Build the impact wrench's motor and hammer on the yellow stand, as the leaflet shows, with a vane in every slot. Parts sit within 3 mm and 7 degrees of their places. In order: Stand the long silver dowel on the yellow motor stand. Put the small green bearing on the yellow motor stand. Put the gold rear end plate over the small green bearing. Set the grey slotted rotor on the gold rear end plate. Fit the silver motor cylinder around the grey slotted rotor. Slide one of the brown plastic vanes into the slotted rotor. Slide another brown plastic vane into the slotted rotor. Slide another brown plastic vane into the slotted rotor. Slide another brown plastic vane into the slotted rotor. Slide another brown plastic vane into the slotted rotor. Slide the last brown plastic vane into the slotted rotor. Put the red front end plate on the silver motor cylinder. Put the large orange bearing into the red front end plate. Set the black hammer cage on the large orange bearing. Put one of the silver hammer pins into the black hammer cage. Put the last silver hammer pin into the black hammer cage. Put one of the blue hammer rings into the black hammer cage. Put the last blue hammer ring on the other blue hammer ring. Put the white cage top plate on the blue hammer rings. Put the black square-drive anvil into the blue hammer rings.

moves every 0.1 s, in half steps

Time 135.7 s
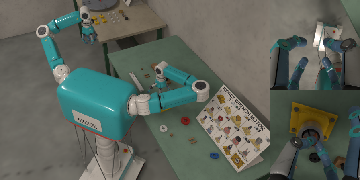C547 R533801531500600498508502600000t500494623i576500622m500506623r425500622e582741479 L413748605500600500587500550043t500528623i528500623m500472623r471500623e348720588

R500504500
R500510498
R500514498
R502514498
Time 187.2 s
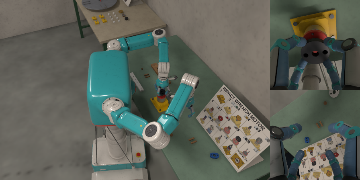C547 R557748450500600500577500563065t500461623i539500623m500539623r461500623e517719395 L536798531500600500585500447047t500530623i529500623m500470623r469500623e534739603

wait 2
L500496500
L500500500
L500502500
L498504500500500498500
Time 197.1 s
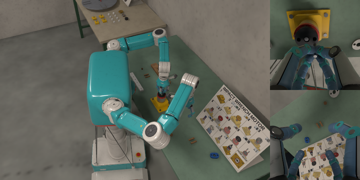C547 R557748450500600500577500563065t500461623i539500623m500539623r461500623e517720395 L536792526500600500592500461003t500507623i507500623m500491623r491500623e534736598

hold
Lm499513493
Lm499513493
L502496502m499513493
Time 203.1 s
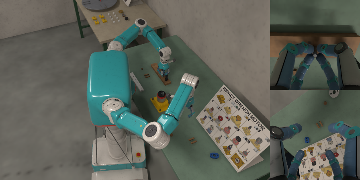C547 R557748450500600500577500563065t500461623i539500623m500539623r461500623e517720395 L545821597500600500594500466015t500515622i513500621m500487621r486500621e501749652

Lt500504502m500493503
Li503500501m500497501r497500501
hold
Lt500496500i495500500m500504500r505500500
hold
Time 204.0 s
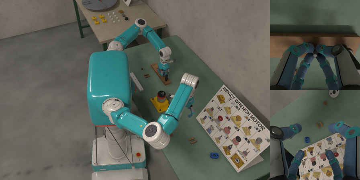C547 R557748450500600500577500563065t500461623i539500623m500539623r461500623e517720395 L545821597500600500594500466009t500511623i510500624m500489623r490500624e501749652

Lt500496500i494500499m500505500r506500499
Lt500495500i498500499m500505500r502500499
Lt500498499i495500498m500503499r505500498
Lt500495497i490500495m500508495r510500495
Lt500492494i485500491m500513491r515500491
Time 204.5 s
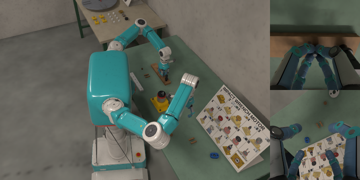C547 R557748450500600500577500563065t500461623i539500623m500539623r461500623e517720395 L545821597500600500594500466005t500509624i509500624m500491624r491500624e501749652

Lt500491494i485500491m500514491r516500491
Lm500513492r515500491
Lm500512493
hold
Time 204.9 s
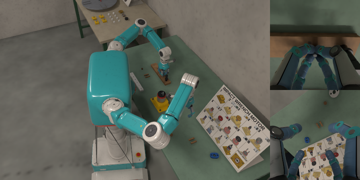C547 R557748450500600500577500563065t500461623i539500623m500539623r461500623e517720395 L545821597500600500594500466003t500508623i508500623m500492623r492500623e501749652

L498484500
L498470498
L500454498
L500442498
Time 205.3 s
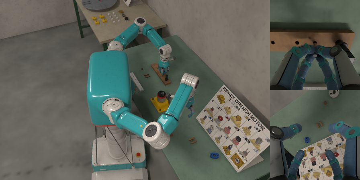C547 R557748450500600500577500563065t500461623i539500623m500539623r461500623e517720395 L545814597500600500594500466003t500508623i508500623m500492623r492500623e501747653

L496438490
L494444477
L491456457
L487466437e534484474
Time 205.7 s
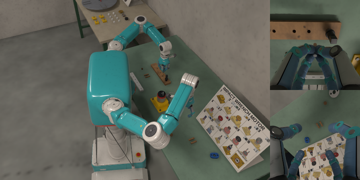C547 R557748450500600500577500563065t500461623i539500623m500539623r461500623e517720395 L543804591500600500594500466003t500508623i508500623m500492623r492500623e502742651

L481466414
L478462398
L475460391
L475458391
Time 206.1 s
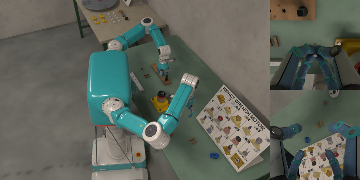C547 R557748450500600500577500563065t500461623i539500623m500539623r461500623e517719395 L539796569500600500594500465003t500508623i508500623m500492623r492500623e515739640

L475460389
L475460391e553472410
L476462399
L481468412
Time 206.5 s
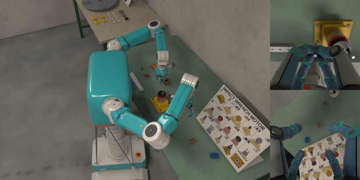C547 R557748450500600500577500563065t500461623i539500623m500539623r461500623e517719395 L535789547500600501594500465003t500508623i508500623m500492623r492500623e527734621

L484476428
L486484442
L488506455
L493524469
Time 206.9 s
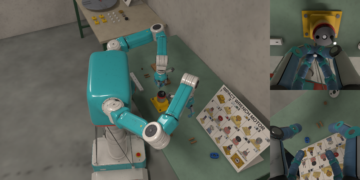C547 R557748450500600500577500563065t500461623i539500623m500539623r461500623e517719395 L532789535500600500594500465003t500508623i508500623m500492623r492500623e531733608

L495528485
L497520496
L498510500
hold
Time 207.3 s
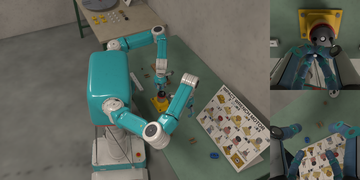C547 R557748450500600500577500563065t500461623i539500623m500539623r461500623e517719395 L532793534500600500594500465003t500508623i508500623m500492623r492500623e532736606

hold
hold
L502496502
L505496503
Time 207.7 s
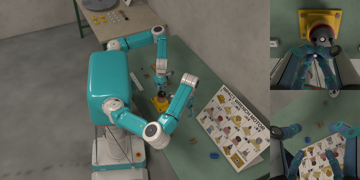C547 R557748450500600500577500563065t500461623i539500623m500539623r461500623e517719395 L533793534500600500594500465003t500508623i508500623m500492623r492500623e532736606

L507496505
L509496507
L507498505500500498500
L503502504
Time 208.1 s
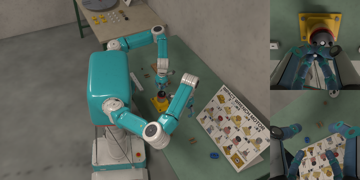C547 R557748450500600500577500563065t500461623i539500623m500539623r461500623e517719395 L535793535501600500594499465003t500508623i508500623m500492623r492500623e532736607

L500506500
L500506500
L498506500
L498506500
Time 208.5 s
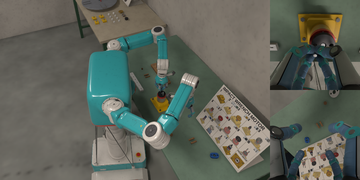C547 R557748450500600500577500563065t500461623i539500623m500539623r461500623e517719395 L535795535501600500594499465003t500508623i508500623m500492623r492500623e532737607

hold
hold
L498498500
hold
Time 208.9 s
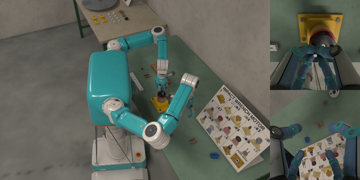C547 R557748450500600500577500563065t500461623i539500623m500539623r461500623e517719395 L535796535501600500594499465003t500508623i508500623m500492623r492500623e532737607

hold
hold
R503506495t500491500i509500500m500509500r491500500 Lt500496498i493501496m500506497r508501496
R512520490500502500500t500483500i517500500m500517500r483500500 L498492500t500500501i499500500m500501500r501500500
R527540477498504502500t500476500i524500500m500524500r476500500 L500482500t500501500i501500500m500498500r498500500
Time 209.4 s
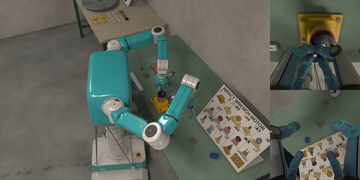C547 R558750449500600500578500563080t500453623i546500623m500546623r454500623e517721395 L535796535501600500594499465004t500509623i509500624m500491623r491500624e532737607

R539560467499508504500t500476501i526500500m500527500r473500500 L500468500t500502500i503500500m500497500r497500500
R548576459499510504500i519500500 L500446510t500504499i504500499m500496499r496500499
R553586454497510505500m500510499r490500499 L502426526t500508499i509500499m500492499r491500499
R555590456497510505500t500496499 L507424552t500508500i509500500m500491500r491500500
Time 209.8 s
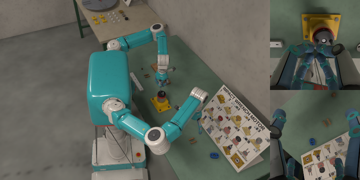C547 R568767441496600498582504558126t500429624i572500623m500573623r427500623e519728393 L535785538501600500594499465013t500514623i513500623m500487622r487500623e530732610

R557590456497510505500e519532505 L511434575r493500500
R557590456497508505500 L514438593
R557590454496510503500 L515438601
R555590454496510503500 L516436605500500502500
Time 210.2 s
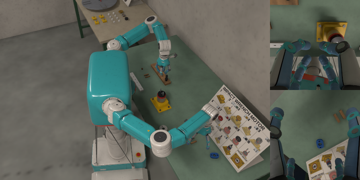C547 R581787432492600496585509552126t500427623i573500623m500573623r428500623e524736395 L538772557501600500594499465025t500519623i519500623m500480623r480500623e521727627

R555588454495510505500 L516436607
R551588457495508505500 L516438607
R545582464496508503500 L516438605
R530572475498506500500 L513440601
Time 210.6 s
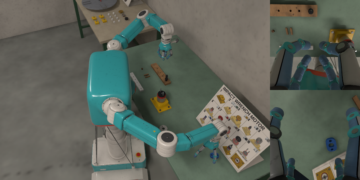C547 R593807423487599494588514545126t500427623i573500623m500573623r428500623e531746401 L542759579500600500594500465025t500519623i520500624m500480623r480500623e508724641

R516558487 L512444593e448484537
R505540495 L511454577e454478526
R500524498 L508462559e464480516
R500510498 L505474540e477488510
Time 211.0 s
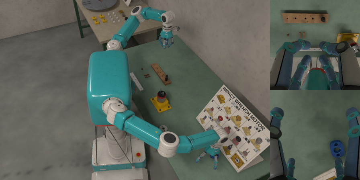C547 R595817421487599494588514544126t500427623i573500623m500573623r428500623e533752403 L544750596500600500594500465025t500519623i520500624m500480623r480500623e498720647

L502482526
L500490512
hold
hold
hold
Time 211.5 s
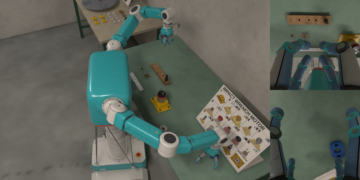C547 R595818421488599494588514544126t500427623i573500623m500573623r428500623e533752403 L545748600500600500594500465025t500519623i520500624m500480623r480500623e497720648

R495504505
R493516509
R495524507
R499526504
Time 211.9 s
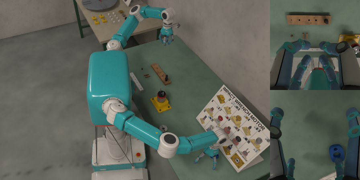C547 R594821422487599494588514544126t500427623i573500623m500573623r428500623e533754403 L545748600500600500594500465025t500519623i520500624m500480623r480500623e497720647

R500518502e503504506
R496510499
R489502494
R478498490
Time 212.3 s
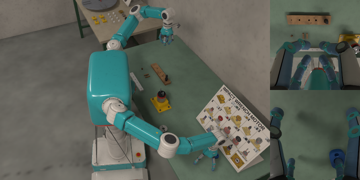C547 R594825422488599494588514545126t500427623i573500623m500573623r428500623e533754403 L545748600500600500594500465025t500519623i520500624m500480623r480500623e497720648

R471496487
R469496487
R476494488
R483490493
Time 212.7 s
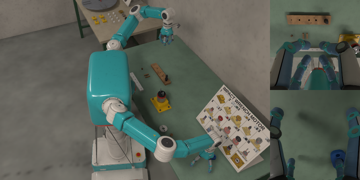C547 R588824419488599494589514545126t500427623i573500623m500574623r428500623e529753397 L545748600500600500594500465025t500519623i520500624m500480623r480500623e497720648

R491478497
R496468499
R498466500
R498474500
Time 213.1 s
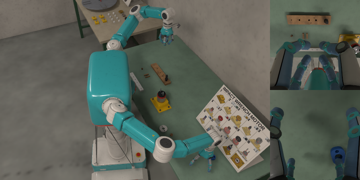C547 R587819419488599494589514544126t500427623i573500623m500573623r428500623e527751396 L545748600500600500594500465025t500519623i520500624m500480623r480500623e497720648

R500484500
hold
hold
hold
R507494503502496498500t500509500i492500500m500491500r509500500
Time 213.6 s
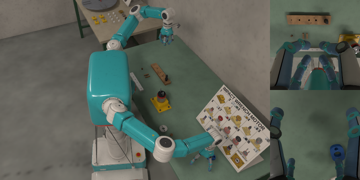C547 R587818419488599494589514544126t500427623i573500623m500573623r428500623e527750396 L545748600500600500594500465025t500519623i520500624m500480623r480500623e497720648

R518492509503490495500t500513500i488500500m500487500r512500500
R538490518505482493500t500512500m500488500r512500500
R551488524507474491500t500509500i490500499m500489500r511500500
R553490525506472489500t500506500i490500499m500488500r511500500
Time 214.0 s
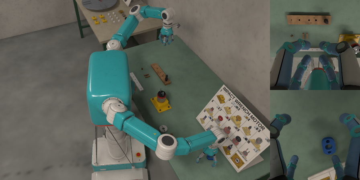C547 R595817422493600497583508556105t500441623i560500624m500559623r441500623e531751400 L545748600500600500594500465025t500519623i520500624m500480623r480500623e497720648

R546496522506476489500t500505500i489500500m500488500r511500500
R534510519505482491500t500505500i488500500m500489500r511500500
R524524512503488493500t500506500i488500500m500488500r511500500
R513524504501494496500t500507500i488500500m500488500r512500500
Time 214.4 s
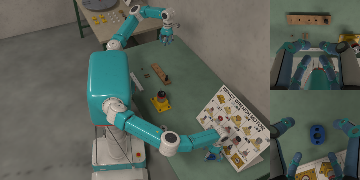C547 R603819426499600500574501567084t500448623i546500623m500545623r454500623e535754406 L545748600500600500594500465025t500519623i520500624m500480623r480500623e497720648

R502516502t500508500i488500500m500488500r512500500
R498506500t500509500i490500500m500495500r507500500
Rt500509500i495500500m500495500r505500500
Rt500512500i496500500m500496500r504500500
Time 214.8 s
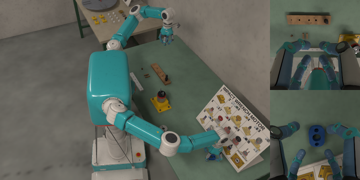C547 R604822427500600500574500568065t500458623i535500623m500536623r464500623e535756406 L545748600500600500594500465025t500519623i520500624m500480623r480500623e497720648

R498496500t500504499i493500498m500492498r508500498
Rt500514496i477500492m500477492r523500492
R498496500500498500500t500504499i495500499m500495499r505500499
R500502502500496500500t500514497i486500496m500486496r514500496
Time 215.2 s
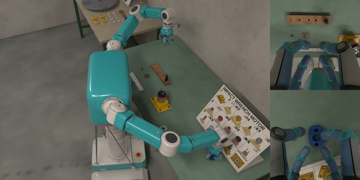C547 R604822427500600500573500568037t500470621i521500619m500521619r479500619e535756406 L545748600500600500594500465025t500519623i520500624m500480623r480500623e497720648

R505510505500496500500t500497502i512500504m500512504r488500504
R505518505500496500500e508504513
R502520502
R500516502
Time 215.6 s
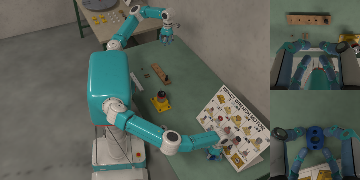C547 R605826428500600500571500570049t500468623i530500623m500530623r469500623e536757408 L545748600500600500594500465025t500519623i520500624m500480623r480500623e497720648

R498510500
R498502500
hold
hold
Rt500505500i495500500m500495500r505500500
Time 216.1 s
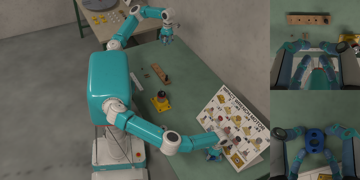C547 R605828428500600500571500570052t500467623i533500623m500532623r467500623e537758409 L545748600500600500594500465025t500519623i520500624m500480623r480500623e497720648

hold
Rt500505500i495500500m500495500r506500500
Rt500505500i495500500m500494500r506500500
Rt500500499i497500500m500499500r501500500
Rt500504499i494500498m500493498r507500498
Rt500508497i488500496m500487495r513500495
Rt500512496i484500494m500483493r517500493
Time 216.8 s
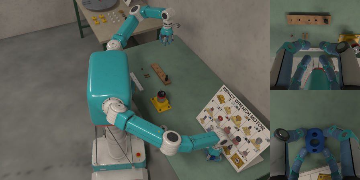C547 R605828428500600500571500570043t500472623i528500623m500528624r471500624e537758409 L545748600500600500594500465025t500519623i520500624m500480623r480500623e497720647

hold
hold
R498490500
R498478500i485500494
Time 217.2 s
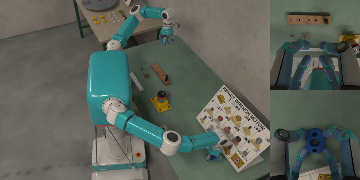C547 R605828428500600500571500570041t500473623i527500623m500527623r472500623e537758409 L545748600500600500594500465025t500519623i520500624m500480623r480500623e497720648

R498464502500498498500
R495454507500496500500
R487456517500490500500
R477466532500482500500
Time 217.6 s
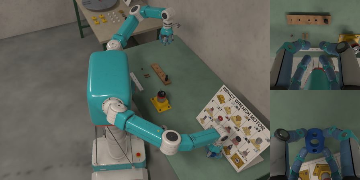C547 R604820429500600500569500573041t500473623i527500623m500527623r472500623e536754407 L545748600500600500594500465025t500519623i520500624m500480623r480500623e497720647

R464470553500470500500
R452468573500460500500
R444464587500454500500
R439462594500450500500e498476498
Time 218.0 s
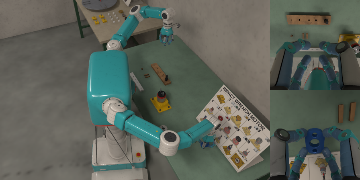C547 R594814444500600500546500589041t500473623i527500623m500527623r472500623e534750404 L545748600500600500594500465025t500519623i520500624m500480623r480500623e497720647

R437462596500446502500e503476508
R437462596500446502500e509480515
R438460598502448500500e516482524
R437462596500448500500
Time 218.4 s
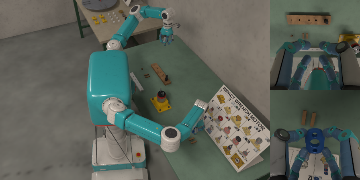C547 R581807464501600500508500600041t500473623i527500623m500527623r472500623e536746407 L545748600500600500594500465025t500519623i520500624m500480623r480500623e497720648

R437460596500448502500
R437462596500448502500
R437462596500448500500
R437462596500448500500
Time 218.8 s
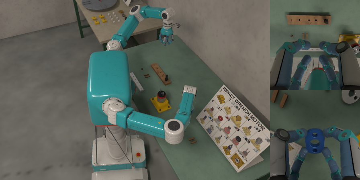C547 R567799485500600500469500595041t500473623i527500623m500527623r472500623e541743417 L545748600500600500594500465025t500519623i520500624m500480623r480500623e497720647

R437462594500448500500e524478567
R437462596500448500500
R436460598500446500500
R435462596500446502500
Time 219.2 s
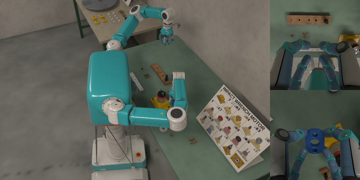C547 R555793503501600499439501579041t500473623i527500623m500527623r472500623e546739434 L545748600500600500594500465025t500519623i520500624m500480623r480500623e497720647

R440464589502450502500
R447466582502456500500
R453472571500462500500
R460478560500468500500
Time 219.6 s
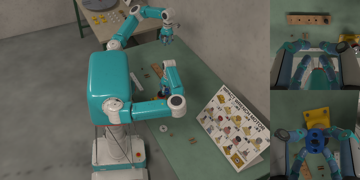C547 R542786523500600500413500550041t500473623i527500623m500527623r472500623e547736451 L545748600500600500594500465025t500519623i520500624m500480623r480500623e497720647

R469494546500474500500e496490547
R477516532502482500500
R485528521502488500500
R492526510
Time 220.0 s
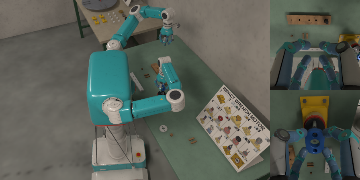C547 R537788531500600500407500536041t500473623i527500623m500527623r472500623e546737459 L545748600500600500594500465025t500519623i520500624m500480623r480500623e497720648

R498514500
hold
hold
R498496500
hold
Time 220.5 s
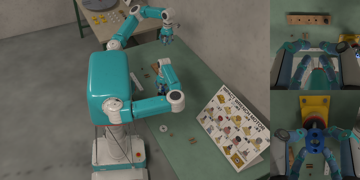C547 R536791531500600500407500536041t500473623i527500623m500527623r472500623e546738459 L545748600500600500594500465025t500519623i520500624m500480623r480500623e497720648

hold
R498496500498500500500
R500496500498500498500
R500496498498500498500
R500500498
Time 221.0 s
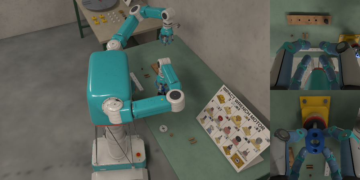C547 R537791531501600499407501536041t500473623i527500623m500527623r472500623e546738460 L545748600500600500594500465025t500519623i520500624m500480623r480500623e497720648

R500504498
R498506500
R498504500
R498508500
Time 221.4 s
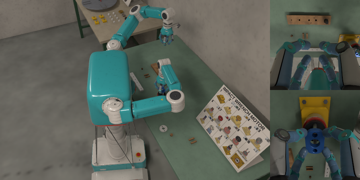C547 R537793531500600499407501536041t500473623i527500623m500527623r472500623e546739460 L545748600500600500594500465025t500519623i520500624m500480623r480500623e497720648

R498514498
R498520498m499485494
R498522500
R500520500
